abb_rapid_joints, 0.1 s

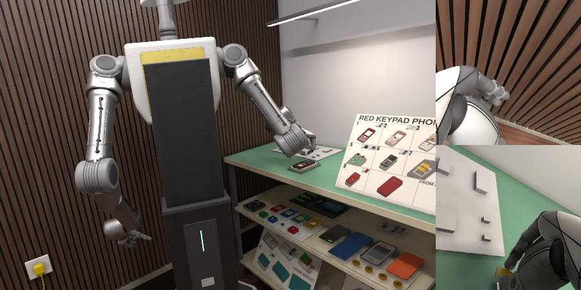R joints -31 23 16 122 -6 -102 83, 168 -606 894, -13 5 -99, -19 -98 -2, 1, tips 18 38 122, 19 63 124, 7 47 75, -11 44 67. L joints -41 12 -19 83 14 2 68, 168 250 623, 36 -67 -65, -63 -69 36, 104, tips 9 10 133, 25 -112 135, 6 -113 135, -11 -113 131. Torso joints 877. Base. Camera -1014 68 1319, 95 -18 -25, -22 -97 -11
T_ROB_R: MoveAbsJ [-31.1,23.2,16.3,121.7,-6.1,-102.0,83.2], vmax, fine, tool0;
T_ROB_R: g_MoveTo 1.2;
T_ROB_R: Set_thumb [17.6,37.6,122.0];
T_ROB_R: Set_index [18.7,62.7,123.7];
T_ROB_R: Set_middle [6.9,47.4,75.2];
T_ROB_R: Set_ring [-10.7,44.4,66.7];
T_ROB_L: MoveAbsJ [-41.2,12.2,-19.3,82.8,14.5,1.9,67.6], vmax, fine, tool0;
T_ROB_L: g_MoveTo 103.7;
T_ROB_L: Set_thumb [8.8,9.9,133.1];
T_ROB_L: Set_index [24.9,-112.4,134.8];
T_ROB_L: Set_middle [6.4,-112.6,135.3];
T_ROB_L: Set_ring [-11.4,-113.3,131.3];
Set_torso [876.8];
Set_base [0.0,0.0,0.0];

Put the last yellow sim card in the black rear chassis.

T_ROB_R: MoveAbsJ [-36.6,23.8,13.6,125.6,-6.0,-98.5,78.3], vmax, fine, tool0;
T_ROB_R: g_MoveTo 0.0;
T_ROB_R: Set_thumb [17.6,39.0,121.5];
T_ROB_R: Set_index [18.7,60.9,122.8];
T_ROB_R: Set_middle [6.8,47.4,75.1];
T_ROB_R: Set_ring [-10.7,43.9,66.9];
T_ROB_L: Set_middle [6.5,-112.5,135.3];
